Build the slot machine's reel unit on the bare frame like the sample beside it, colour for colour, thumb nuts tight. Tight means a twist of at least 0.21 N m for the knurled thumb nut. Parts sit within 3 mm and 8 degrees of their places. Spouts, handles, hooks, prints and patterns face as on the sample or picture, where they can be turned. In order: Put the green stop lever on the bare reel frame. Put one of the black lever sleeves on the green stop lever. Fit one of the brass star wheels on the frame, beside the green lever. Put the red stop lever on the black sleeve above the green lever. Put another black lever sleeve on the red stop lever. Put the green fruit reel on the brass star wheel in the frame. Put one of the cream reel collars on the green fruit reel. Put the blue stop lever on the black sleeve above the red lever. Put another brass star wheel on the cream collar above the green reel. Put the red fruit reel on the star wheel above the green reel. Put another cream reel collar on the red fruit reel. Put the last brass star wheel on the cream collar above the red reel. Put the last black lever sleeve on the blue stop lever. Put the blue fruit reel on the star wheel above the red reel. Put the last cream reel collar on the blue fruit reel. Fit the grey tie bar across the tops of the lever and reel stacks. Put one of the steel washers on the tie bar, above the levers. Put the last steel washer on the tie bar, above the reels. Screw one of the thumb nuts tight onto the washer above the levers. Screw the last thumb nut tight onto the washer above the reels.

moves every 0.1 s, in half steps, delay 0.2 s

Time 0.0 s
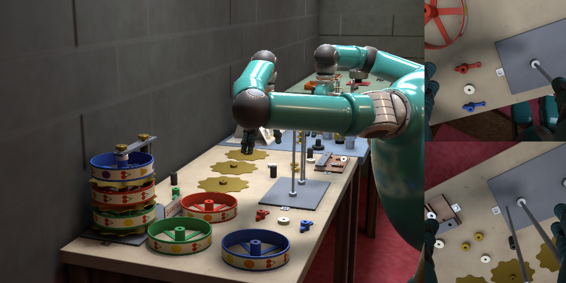C514 R589605694501600500432500427126t500425646i512574647m488574647e636555750 L535605644501600500567500574126t500575645i512426647m488426647e522565573

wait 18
R501500502t500501500i500499500m500499500 L498500501t500499500i500501500m500501500
R510500510501500502500t500509500i500491500m500491500 L488506504497506500500t500491500i500509500m500509500
R518500519t500512500i500488500m500488500 L474510508496514498500t500488500i500512500m500512500
R522500524501500502500t500511500i500489500m500489500 L468514510496518498500t500489500i500511500m500511500e497504510
R521500527502500503500t500508499i500490499m500490499 L465514513494520499500t500491500i500511500m500511500e496496512
R526502533504500502500t500507500i500489500m500489500 L457516516494524499500t500493500i500511500m500511500e495500521
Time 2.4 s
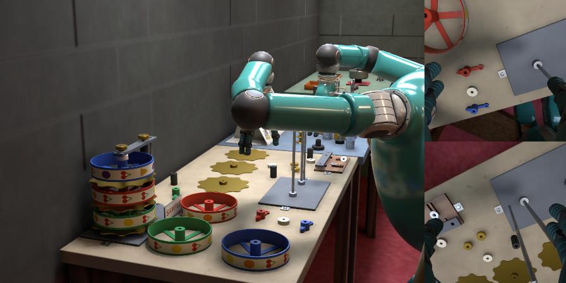C514 R591605697500600500432500427112t500435646i512564647m488564647e640556753 L532607646502600498572500569112t500566646i512436647m488436647e522566575

R530504540505500504500t500506500i500489500m500489500 L451520517493528497500t500494500i500511500m500511500e494502526
R531502544503500505500t500506500i500488500m500488500 L448522517493528500500t500494500i500511500m500511500e494500523
R531502547503500505500t500507500i500489497m500489497 L449522518493530500500t500494499i500511497m500511497e494504529
R529504548504500502500t500508500i500489493m500489493 L448522520493530500500t500493499i500511493m500511493e494504533
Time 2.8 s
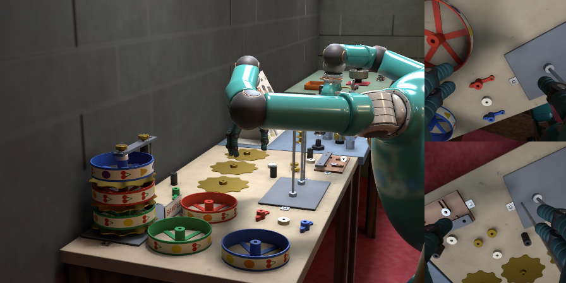C514 R596605703497600503432500427094t500442646i512553647m488553647e647556756 L524610648502600494582502557094t500558646i512447647m488447647e521566578

R526504548505500504500t500508500i500488487m500488487 L447520518493530500500t500492500i500512488m500512488e496496532
R523506547t500508497i500488486m500488486 L448520517493528500500t500491497i500512486m500512486e496498532
R525506549503500505500t500509494i500490490m500490490 L449524518494528502500t500491494i500511490m500511490
R523506550505500504500t500509490i500497495m500497495 L449522518492530503500t500491491i500509495m500509495
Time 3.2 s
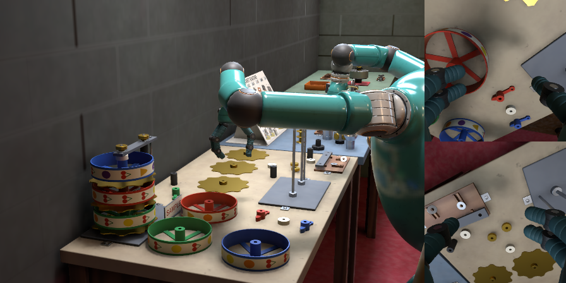C514 R602606713494600505432500427070t500451646i512538640m488538640e660556760 L512614652501599488593504538071t500550645i512461641m488461641e520566585

R523506550505500504500t500511488i500497499m500497499 L449522518492530503500t500489488i500503498m500503498
R520508549505500504500t500511489 L449524518492530503500t500489489i500503499m500503499
R518506551503500505500t500508497 L451524520495530503500t500491493i500502500m500502500
R517508552503500505500t500505503i500493498m500493498 L452526522495530503500t500494497i500500501m500500501
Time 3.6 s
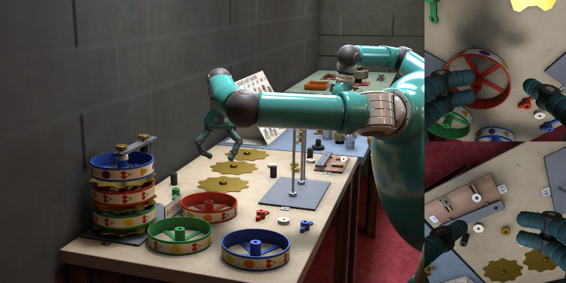C514 R608607725491599509432500426047t500465635i512529631m488529631e675557763 L500620656496598482599507514045t500535635i512473631m488473631e519569595

R512510552505500504500t500496503i500500499m500500499 L453528521493530505500t500501504i500504499m500504499
R510510552505500504500t500499497i500501500m500501500 L455528522493530505500t500506503i500501500m500501500
R510510552505500504500t500500495 L455530522493530505500t500497499
R501514550503500505500t500503496 L455530522493530505500t500496497
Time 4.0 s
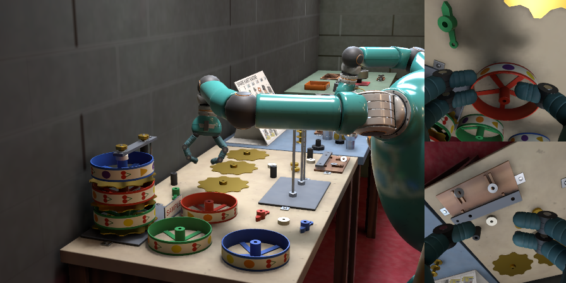C514 R611609736487599512432500426040t500469634i512525630m488525630e686558763 L489626660489597478599509491038t500530632i512475630m488475630e519572602

R493516549503500505500t500503498i500496499m500496499 L457530523495530506500i500499500m500499500
R487518548505500504500t500501499i500501500m500501500 L458532524495530506500
R485516545505500504500i500501500m500501500e507502500 L460532523495530506500
R483514534503500505500i500502501m500502501 L465528520496526505500
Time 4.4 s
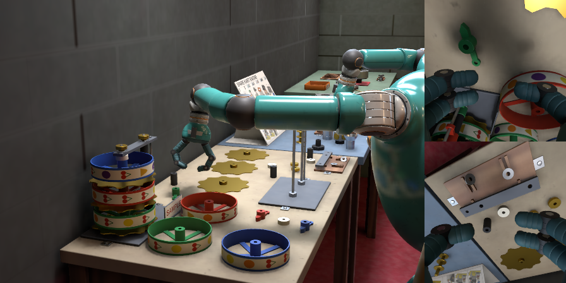C514 R611612746484598514432500426039t500470630i512527630m488527630e690559762 L480631664482596477595511471035t500528630i512475631m488475631e519574608

R483512524 L472522515498520504500
R483514517502500503500 L478520513498516504500
R483510517 L479516512498514504500
L489510508500510503500
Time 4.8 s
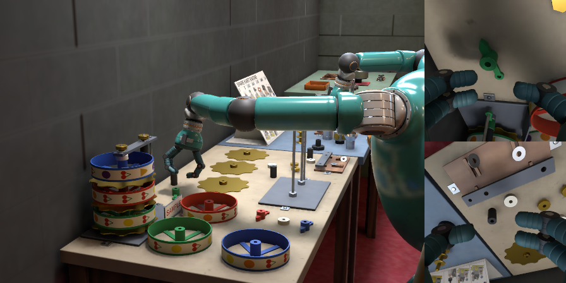C514 R607615754482597516433500426040t500471629i512528631m488528631e689561763 L472638669474594478587513452036t500527630i512474630m488474630e521577616

R497502502
hold
R500500500 L499498498
L499502498
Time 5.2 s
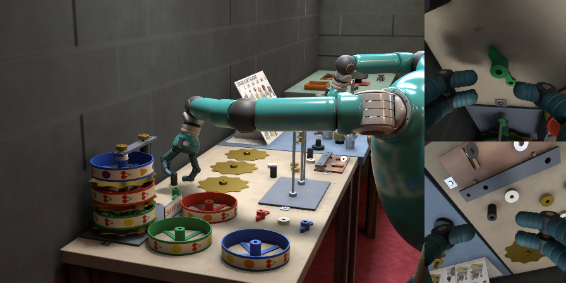C514 R605616756481597517432500426040t500471629i512528631m488528631e689561763 L470639670471593479584514447036t500527630i512474630m488474630e521577617

L495518493
L492538489500502500500
L493544490
L497538495
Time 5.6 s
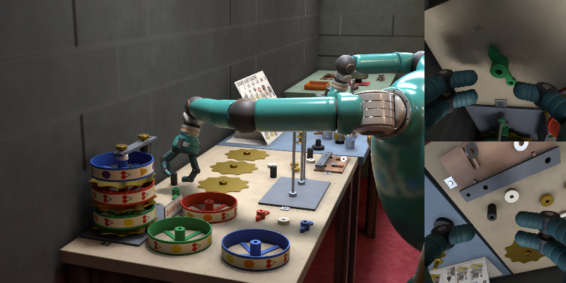C514 R605616756481597517432500426040t500471629i512528631m488528631e689561763 L469641670471593479584514447036t500527630i512474630m488474630e521578616

L499522498
hold
hold
hold
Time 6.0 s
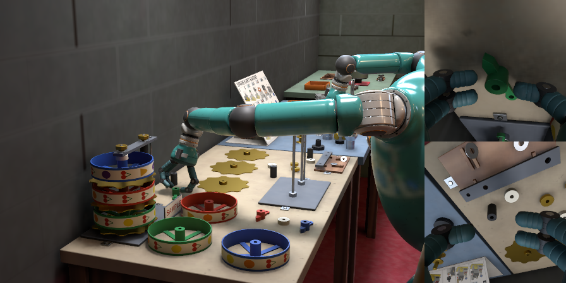C514 R605616756481597517432500426040t500471629i512528631m488528631e689561763 L468648668471593479583514446036t500527630i512474630m488474630e522582616

Lt500495500i500505500m500505500
hold
Li500505500m500505500
Lt500497500i500505500m500505500
Li500505500m500505500
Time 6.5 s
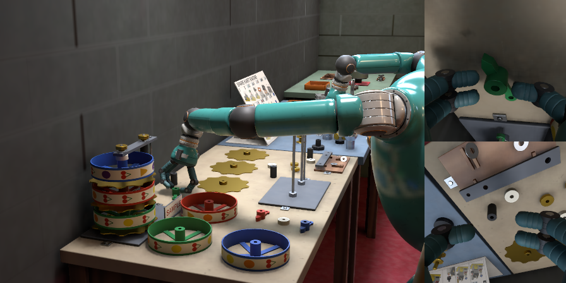C514 R605616756481597517432500426040t500471629i512528631m488528631e689561763 L468648668471593479583514446030t500524630i512477630m488477630e522582616

Lt500497500i500505500m500505500
Lt500497500i500505500m500505500
Lt500496500i500505500m500505500
Lt500496500i500505500m500505500
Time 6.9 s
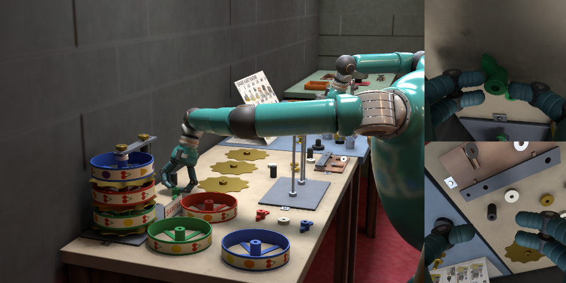C514 R605616756481597517432500426040t500471629i512528631m488528631e689561763 L468648668471593479583514446020t500521630i512483630m488483630e522582616

Lt500501499i500499500m500505500
Lt500501499i500499500m500505500
Lt500496498i500503499m500502499
Lt500490496i500507497m500505497
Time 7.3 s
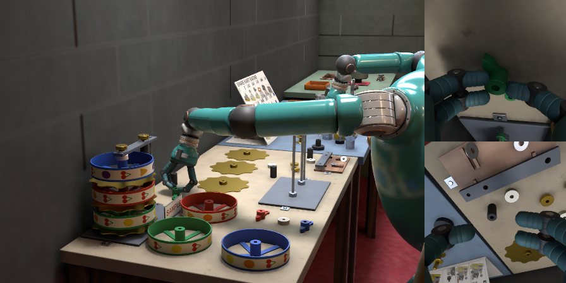C514 R605616756481597517432500426040t500471629i512528631m488528631e689561763 L468648668471593479583514446015t500519630i512486631m488488631e522582616

Lt500490495i500508496m500504496
Lt500490495i500509496m500506496
Lt500490494i500510495
hold
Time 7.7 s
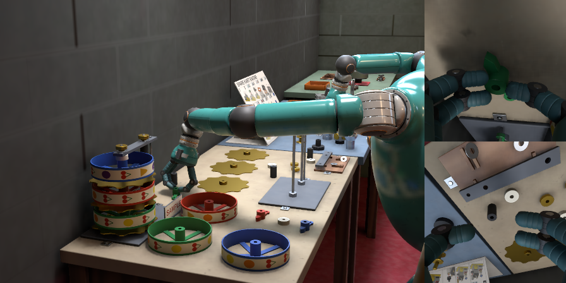C514 R605616756481597517432500426040t500471629i512528631m488528631e689561763 L468648668471593479583514446014t500519630i512485631m488489631e522582616

hold
L514480502500488500500
L532458504500474500500
L556440507500456500500t500489494m500507495
L576434507499440498500i500511494
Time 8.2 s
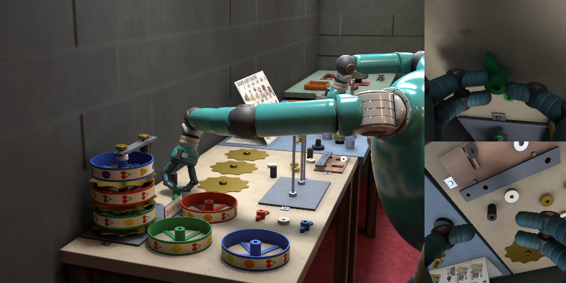C514 R605616756481597517432500426040t500471629i512528631m488528631e689561763 L470646669472594478586514451014t500518629i512485631m488489630e521580616

L586432511500434497500t500487493i500512493m500509495
L587434512499432498500t500486492i500513493m500510494e505462514
L587434509499432498500e503446515
L587432509499430498500e505434511
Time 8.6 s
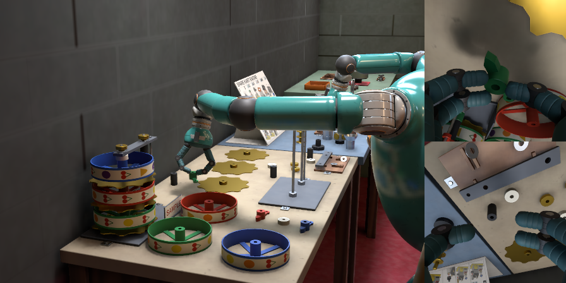C514 R605616756481597517432500426040t500471629i512528631m488528631e689561763 L487632670485594469599514492014t500518630i512485631m488489630e522573618

L587432509499430498500e507432507
L587432509500430500500e509430499
L586432508500430500500e510430493
L588432507500432497500e512428489
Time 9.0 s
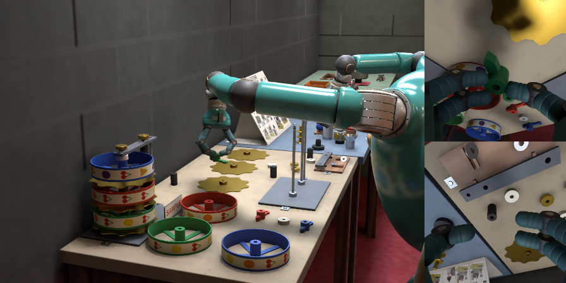C514 R605616756481597517432500426040t500471629i512528631m488528631e689561763 L506618672501594466590514541014t500518630i512485631m488489630e523559619

L588434507500432497500e510442486
L586432508500430500500e507454478
L586434508500430500500e508462473
L588432507502430499500e505464469
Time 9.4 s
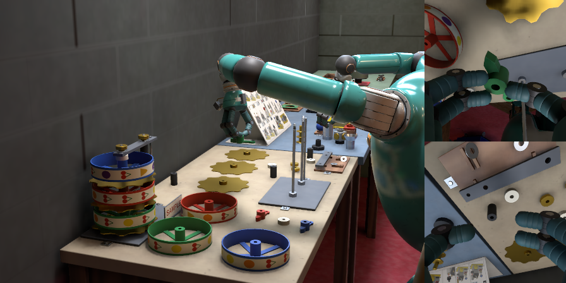C514 R605616756481597517432500426040t500471629i512528631m488528631e689562763 L522606673515594470564514576014t500518630i512485631m488489630e525549617

L588434507500430497500e509458471
L588436507499430498500
L589440511500430500500
L590450517500428500500i500514492m500509495
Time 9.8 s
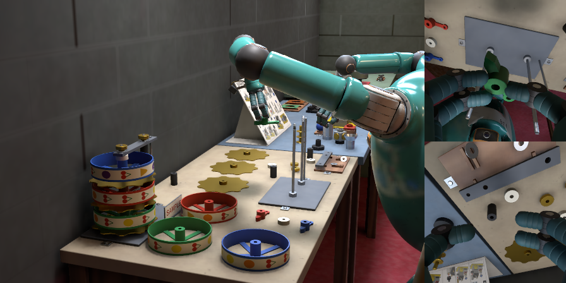C514 R605616756481597517432500426040t500471629i512528631m488528631e689561763 L541592675528594482518513598014t500518630i512485631m488489630e526540611

L590472527499424498500
L585490538499426498500
L568506540499440498500
L547514535500458500500
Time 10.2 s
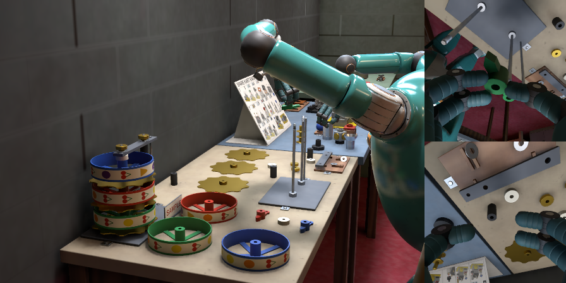C514 R605616756481597517432500426040t500471629i512528631m488528631e689561763 L563581681533594501459513590014t500518630i512485631m488489631e530531607

L524512520500478500500
hold
hold
hold
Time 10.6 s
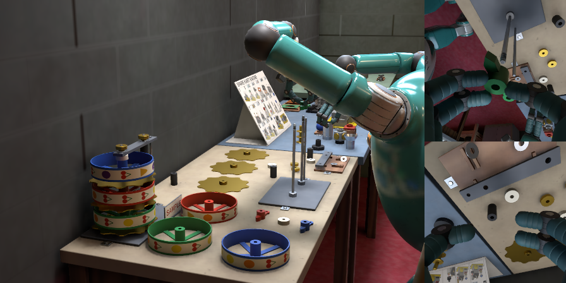C514 R605616756481597517432500426040t500471629i512528631m488528631e689561763 L571583687531595509437513577014t500518630i512485631m488489631e531529610

hold
L500504503499496498500
L500510503496494498500
L498512501496494498500
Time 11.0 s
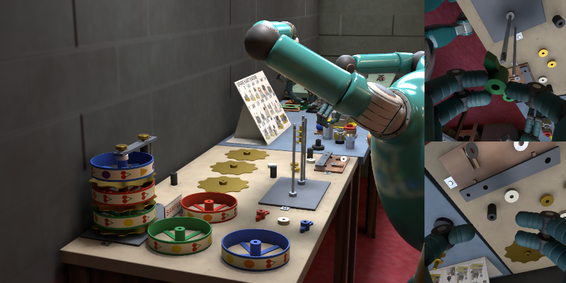C514 R605616756481597517432500426040t500471629i512528631m488528631e689561763 L571584687531594510437513577014t500518630i512485631m488489631e531529609

L498512501496494498500
L498510501497494500500
L498510501497496500500
L498510501497496500500
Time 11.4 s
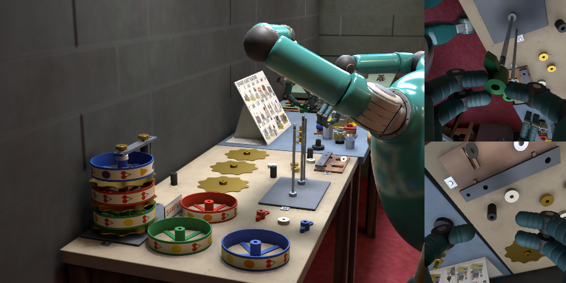C514 R605616756481597517432500426040t500471629i512528631m488528631e689561763 L571586687533594508434516573014t500518630i512485631m488489631e531530610

L498512501
L500512500499498498500
L500512500
L500510500
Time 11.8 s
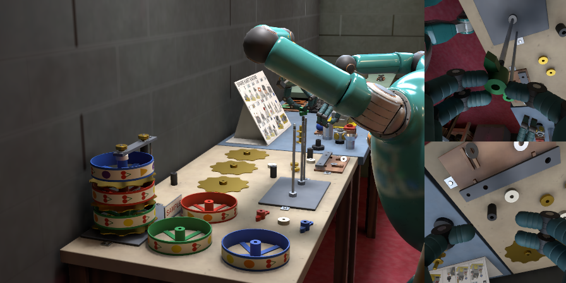C514 R605616756481597517432500426040t500471629i512528631m488528631e689561763 L571589688533594508432518571014t500518630i512485631m488489631e531531611

L500510500
L500512500
L500512500
L500510500
